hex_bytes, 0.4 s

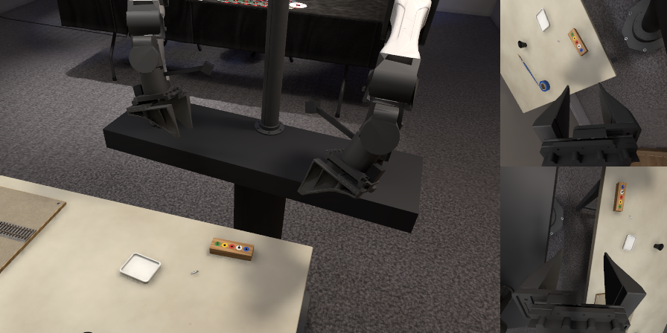R -139 497 788, 20 93 -30, -24 -25 -94, 75. L 131 492 583, -44 88 -17, 58 42 70, 52. Camera 679, 2 61 79, 100 -3 0

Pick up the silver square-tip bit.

80080080080080080000093660AA5971B827D5881B
